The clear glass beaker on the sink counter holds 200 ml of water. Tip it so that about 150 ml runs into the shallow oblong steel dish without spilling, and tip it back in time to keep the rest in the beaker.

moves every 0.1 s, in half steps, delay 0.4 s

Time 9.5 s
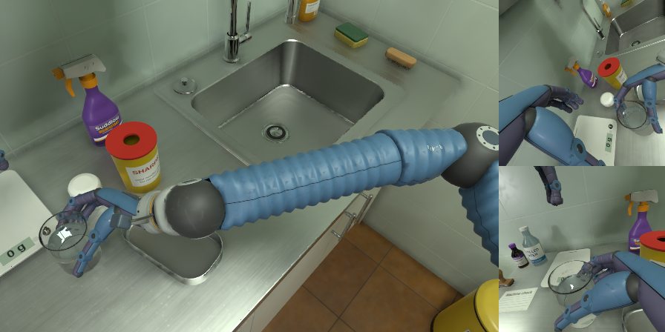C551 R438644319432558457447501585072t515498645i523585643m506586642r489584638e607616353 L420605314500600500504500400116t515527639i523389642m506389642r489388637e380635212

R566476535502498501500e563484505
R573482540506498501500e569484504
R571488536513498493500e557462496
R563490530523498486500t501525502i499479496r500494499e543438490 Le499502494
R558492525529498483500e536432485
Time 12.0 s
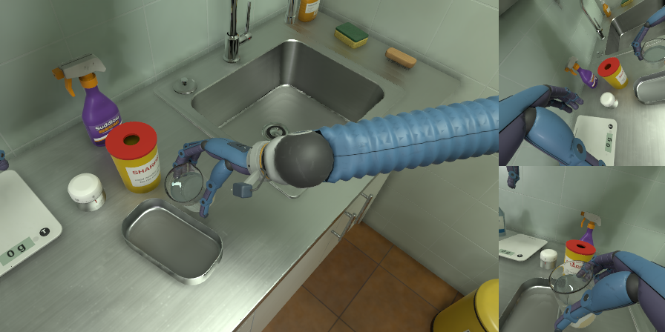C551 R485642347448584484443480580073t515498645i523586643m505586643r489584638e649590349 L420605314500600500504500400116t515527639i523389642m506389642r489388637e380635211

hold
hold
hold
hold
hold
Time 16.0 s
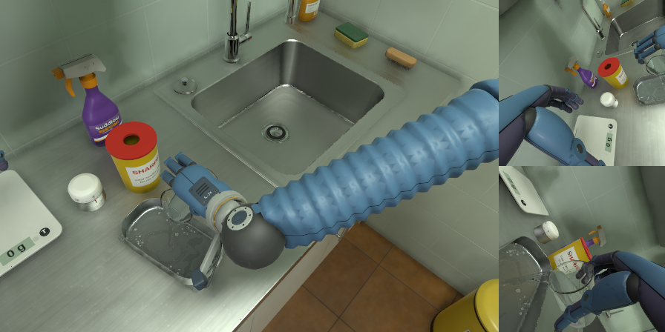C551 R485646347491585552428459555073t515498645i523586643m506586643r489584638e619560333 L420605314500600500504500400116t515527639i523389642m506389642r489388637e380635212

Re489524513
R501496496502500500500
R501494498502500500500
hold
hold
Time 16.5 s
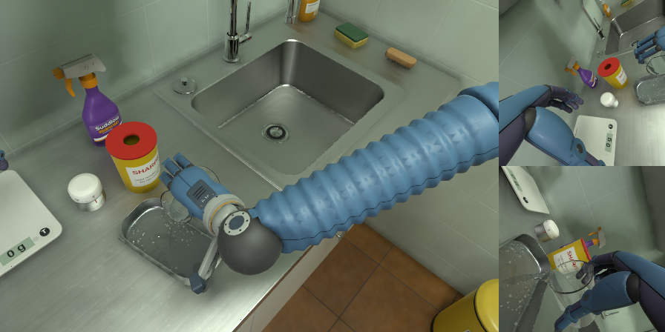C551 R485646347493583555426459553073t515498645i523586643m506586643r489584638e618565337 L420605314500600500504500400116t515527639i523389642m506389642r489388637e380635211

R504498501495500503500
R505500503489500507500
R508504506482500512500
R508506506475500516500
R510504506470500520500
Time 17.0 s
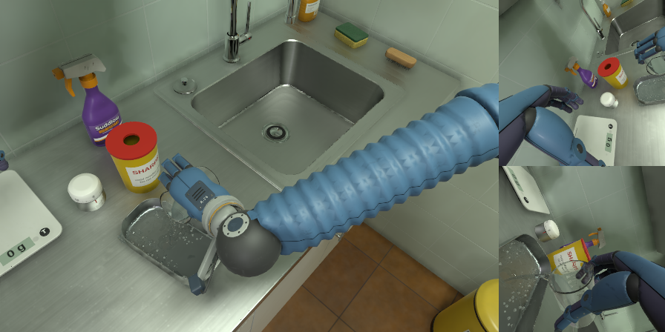C551 R484646347494583556426458553073t515498645i523586643m506586643r489584638e618567337 L420605314500600500504500400116t515527639i523389642m506389642r489388637e380635211

R508498506468500520500
R504490507468500520500
R499480504468500520500
R494468501468500520500
R485454497468500522500
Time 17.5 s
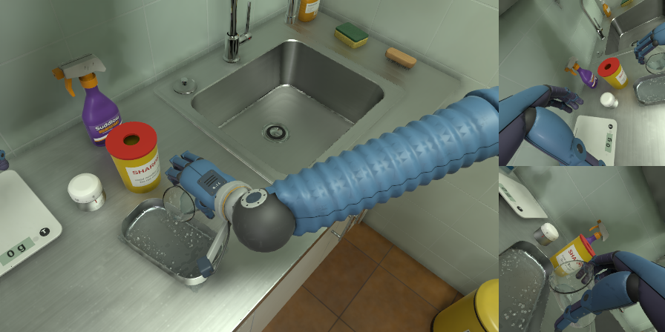C551 R485648348482591537432461562073t515498645i523586643m506586643r489584638e627576343 L420605314500600500504500400116t515527639i523389642m506389642r489388637e380635211

R472444488468500522500
R460440479468500520500
R445446468468500520500e463520507
R436460458468502522500e450514504
R430480451468502522500e440530508
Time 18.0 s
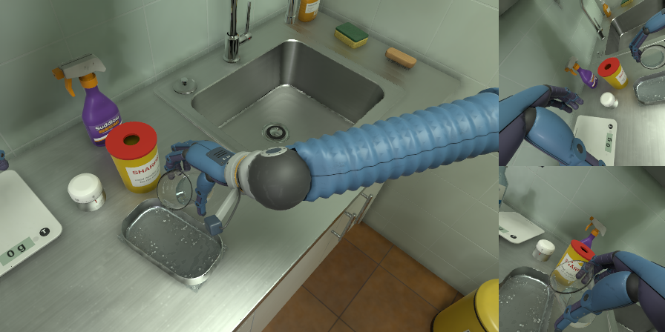C551 R482641347464593509438470573073t515498645i523586643m506586643r489584638e637587348 L420605314500600500504500400116t515527639i523389642m506389642r489388637e380635211

R430494449468500522500e437550513
R432512451468500522500e438572517
R432528451468502522500e434590518 Le501506498
R432540451470502520500e433576510
R435548452472500519500e439562504
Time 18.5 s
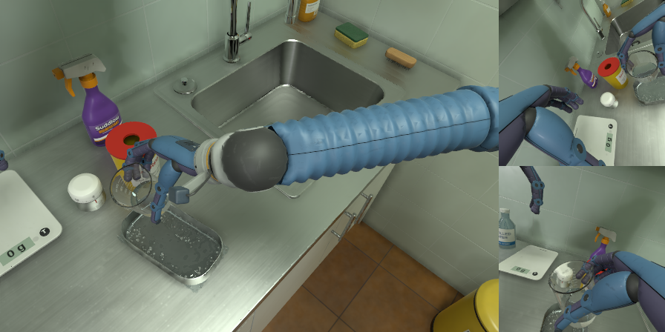C551 R464631336448583482444482581073t515498645i523586643m506586643r489584638e629592350 L420605314500600500504500400116t515527639i523389642m506389642r489388637e380635211

R444556456477500516500e445568503
R455560466486502512500e449578502
R470558478493502506500
R487548489
R496536493
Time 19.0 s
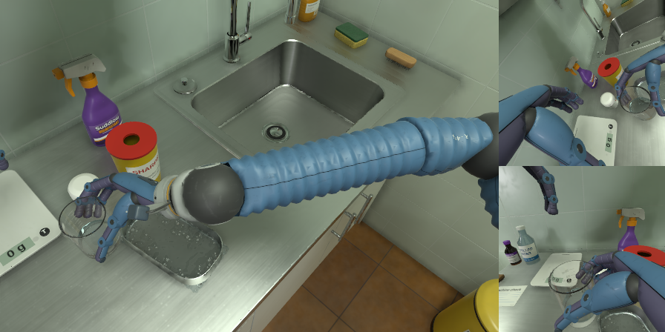C551 R445641322434564461446496584073t515498645i523586643m506586643r489584638e614610353 L420605314500600500504500400116t515527639i523389642m506389642r489388637e380635212

R501524496
R503514497
R504508499
hold
hold
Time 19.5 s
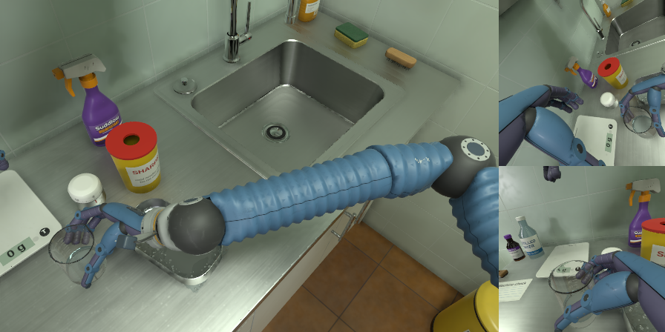C551 R438654318432560459447498585073t515498645i523586643m505586643r489584638e607625353 L420605314500600500504500400116t515527639i523389642m506389642r489388637e380635211

hold
hold
hold
hold
hold
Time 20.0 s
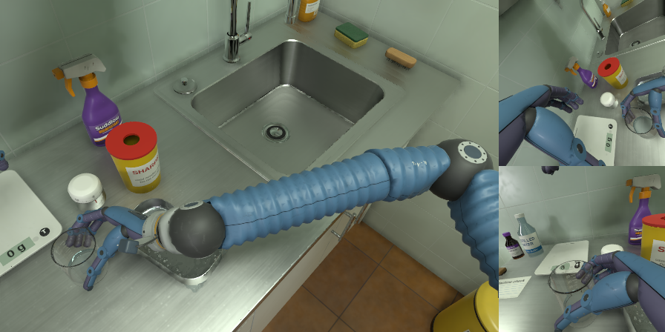C551 R438656318432560459447498585073t515498645i523586643m506586643r489584638e606627354 L420605314500600500504500400116t515527639i523389642m506389642r489388637e380635211

hold
hold
hold
hold
hold
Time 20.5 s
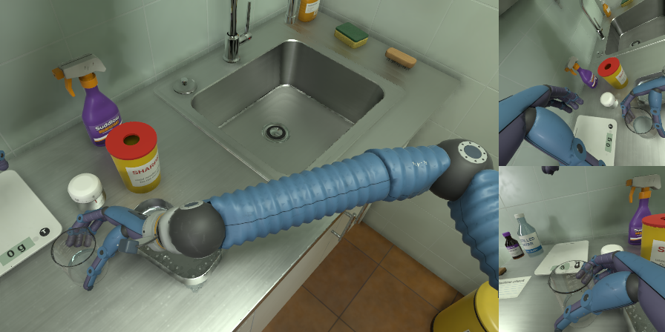C551 R438657318432560459447498585073t515498645i523586643m506586643r489584637e606627354 L420605314500600500504500400116t515527639i523389642m506389642r489388637e380635211

hold
hold
hold
hold
hold
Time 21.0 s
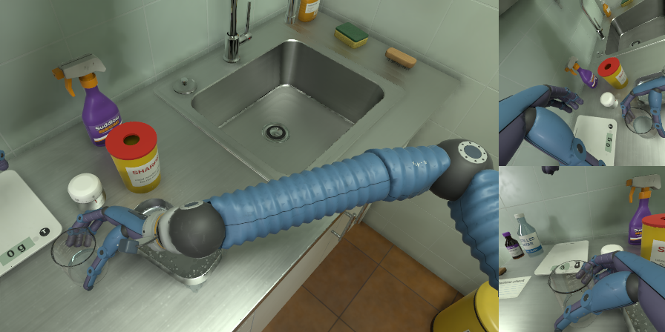C551 R438657318432560459447498585073t515498645i523586643m506586643r489584637e606627354 L420605314500600500504500400116t515527639i523389642m506389642r489388637e380635211

hold
hold
hold
hold
hold
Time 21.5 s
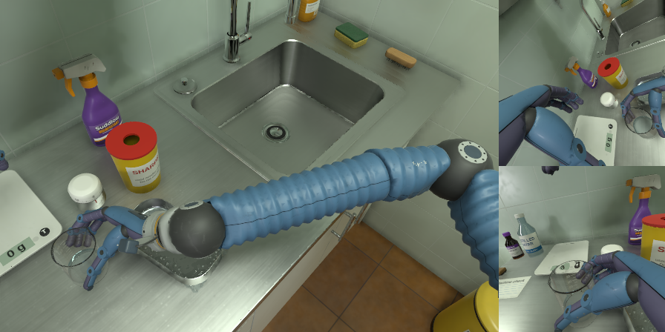C551 R438657318432560459447498585073t515498645i523586643m506586643r489584637e606627354 L420605314500600500504500400116t515527639i523389642m506389642r489388637e380635211

hold
hold
hold
hold
hold
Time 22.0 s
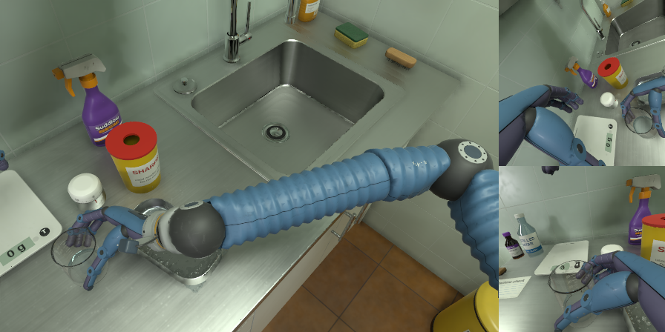C551 R438657318432560459447498585073t515498645i523586643m506586643r489584637e606627354 L420605314500600500504500400116t515527639i523389642m506389642r489388637e380635211

hold
hold
hold
hold
hold
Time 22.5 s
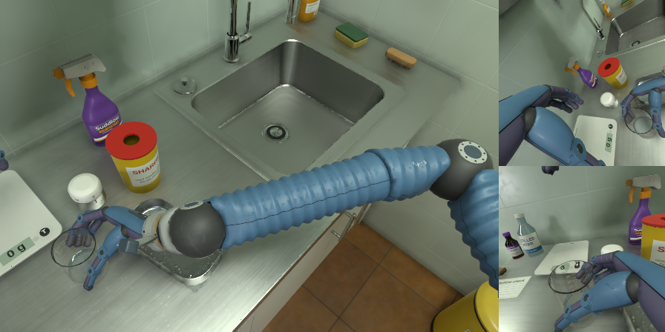C551 R438657318432560459447498585073t515498645i523586643m506586643r489584637e606627354 L420605314500600500504500400116t515527639i523389642m506389642r489388637e380635211

hold
hold
hold
R501498498t501518502i499488498m500494498r500497500
Rt500503501i500498500m500499500r500499500
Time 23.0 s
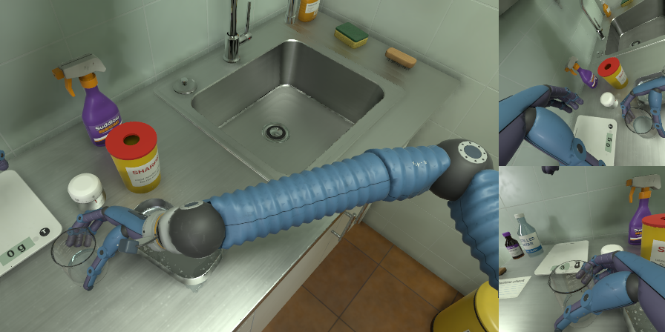C551 R438657318432560459447498585073t515498645i523586643m506586643r489584637e606627354 L420605314500600500504500400116t515527639i523389642m506389642r489388637e380635211

Rt500500501i500501500m500501500r500501500
Rt499500501
Rt499499499m500501500r500501500
Rt500498498i500501500r500501500
Rt500494498i500504500m500504500r500504500
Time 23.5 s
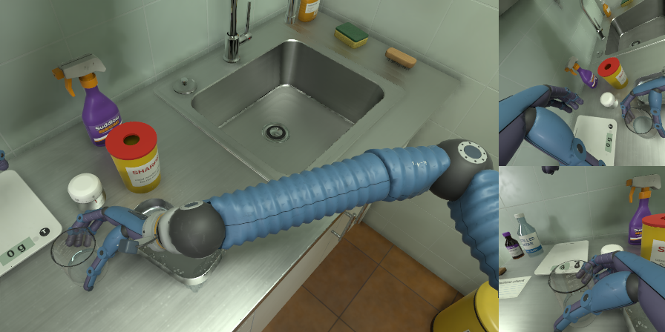C551 R438657318432560459447498585076t515497644i524587643m506587643r489585638e606627354 L420605314500600500504500400116t515527639i523389642m506389642r489388637e380635211

Rt500488497i500512500m500510500r500511500
Rt500481496i499514500m500513500r500516500
Ri499513499m500513499r500516500
Rt501490497i500510499m500512499r501514500
Ri500508500m500510500r501510500
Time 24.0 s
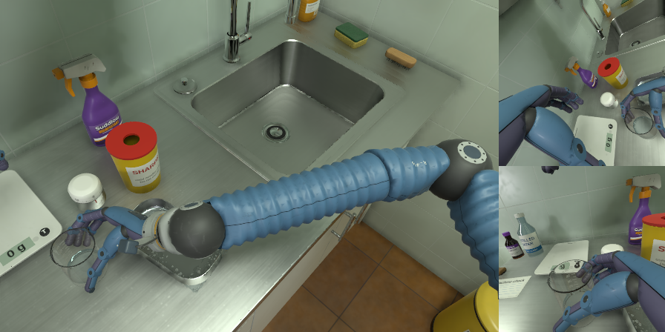C551 R438657318432560459447498585083t515492643i524591643m506590643r489588638e606627354 L420605314500600500504500400116t515527639i523389642m506389642r489388637e380635211

Ri500505500m500506500
hold
Rt500499500
hold
hold
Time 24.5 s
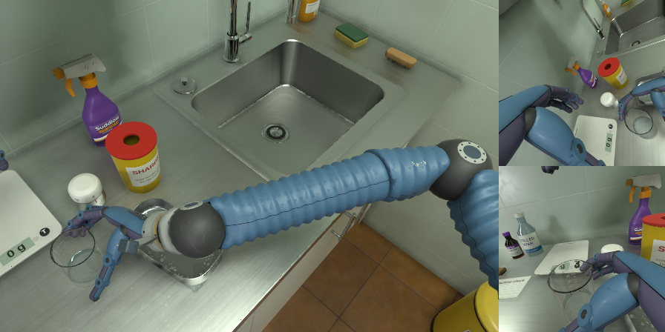C551 R438657318432560459447498585116t515474639i523610642m506610642r490611638e606627354 L420605314500600500504500400116t515527639i523389642m506389642r489388637e380635211

hold
hold
hold
R504494499
R509490502
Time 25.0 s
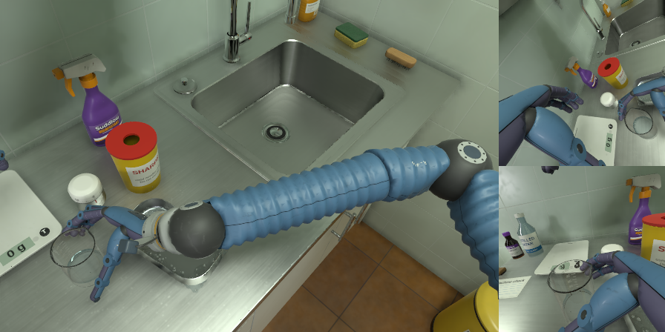C551 R438657318432560459447498585116t515473639i523611642m506611642r490611638e606627354 L420605314500600500504500400116t515527639i523389642m506389642r489388637e380635211

R516482506
R528472512
R537460518
R543446525
R547434526
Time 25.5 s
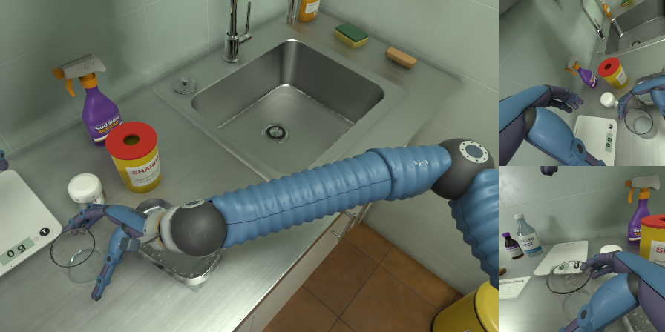C551 R439656319432560459447498585116t515473639i523611642m506611642r490611638e607627354 L420605314500600500504500400116t515527639i523389642m506389642r489388637e380635211

R547426526e541444498
R543422523e538438495
R538422520e535442493
R533424517e529450493
R526436512e517462492
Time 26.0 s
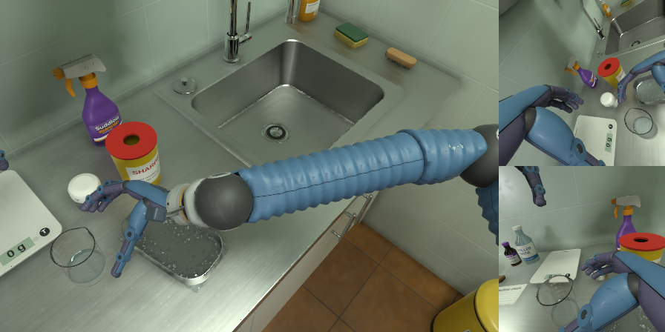C551 R450643325432560459447498585116t515473639i523611642m506611642r490611638e618618355 L420605314500600500504500400116t515527639i523389642m506389642r489388637e380635211

R519446510e509472494
R513464503e503480495
R508480500
hold
R502494500
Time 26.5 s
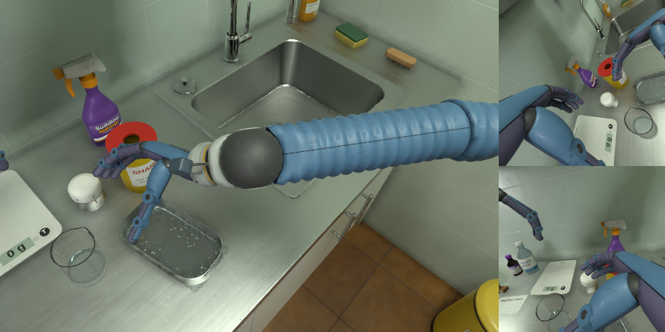C551 R458624330432560459447498585116t515473639i523611642m506611642r490612638e628603353 L420605314500600500504500400116t515527639i523389642m506389642r489388637e380635211

hold
hold
hold
hold
hold
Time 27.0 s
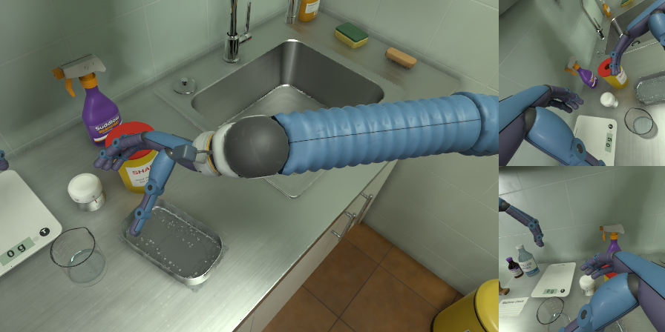C551 R459621331432560459447498585116t515473639i523611642m506611642r490612638e630600352 L420605314500600500504500400116t515527639i523389642m506389642r489388637e380635211

R503498495
hold
hold
R502496500
hold
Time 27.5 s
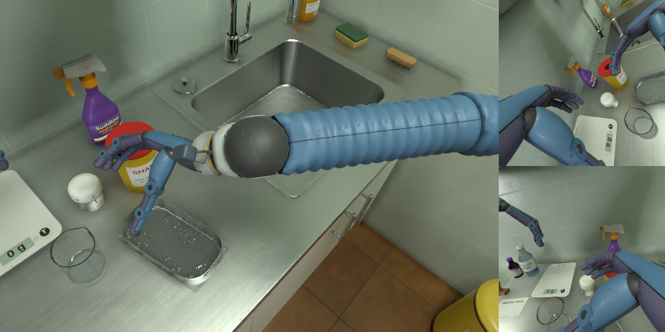C551 R459621331432560459447498585116t515473639i523611642m506611642r490612638e630600352 L420605314500600500504500400116t515527639i523389642m506389642r489388637e380635211

hold
hold
hold
hold
hold
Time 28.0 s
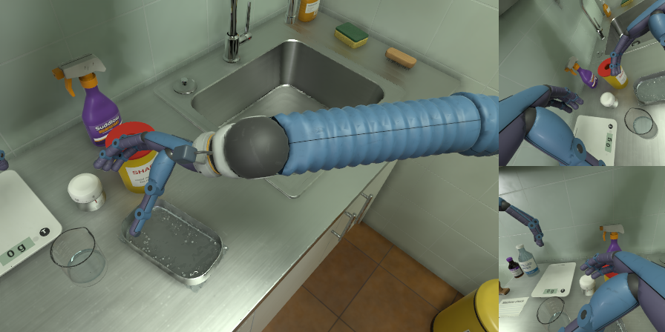C551 R459621331432560459447498585116t515473639i523611642m506611642r490612638e630600352 L420605314500600500504500400116t515527639i523389642m506389642r489388637e380635211

hold
hold
hold
hold
hold
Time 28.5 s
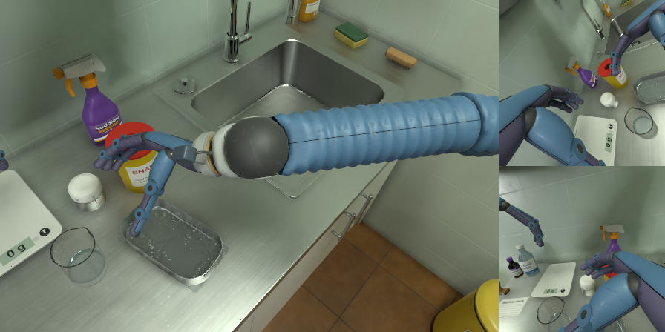C551 R459621331432560459447498585116t515473639i523611642m506611642r490612638e630600352 L420605314500600500504500400116t515527639i523389642m506389642r489388637e380635211

hold
hold
hold
hold
hold
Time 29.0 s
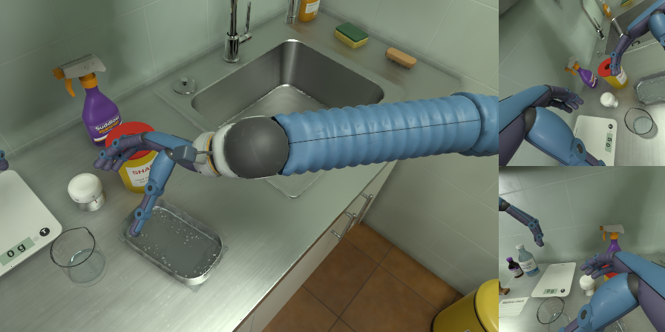C551 R459621331432560459447498585116t515473639i523611642m506611642r490612638e630600352 L420605314500600500504500400116t515527639i523389642m506389642r489388637e380635211

hold
hold
hold
hold
hold
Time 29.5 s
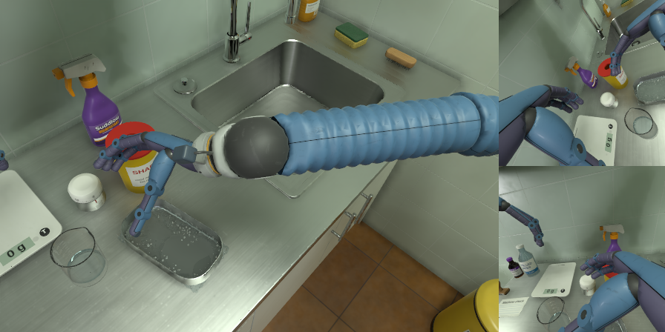C551 R459621331432560459447498585116t515473639i523611642m506611642r490612638e630600352 L420605314500600500504500400116t515527639i523389642m506389642r489388637e380635211

hold
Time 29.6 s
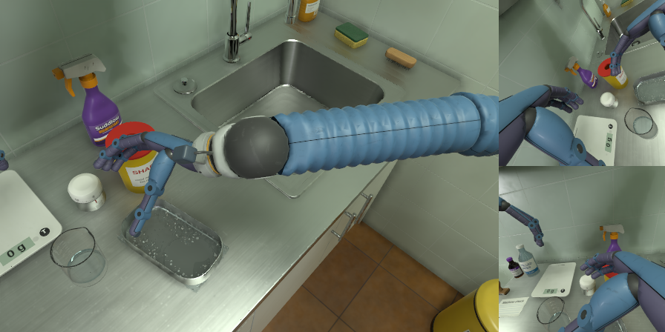C551 R459621331432560459447498585116t515473639i523611642m506611642r490612638e630600352 L420605314500600500504500400116t515527639i523389642m506389642r489388637e380635211

hold
hold
hold
hold
hold
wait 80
done
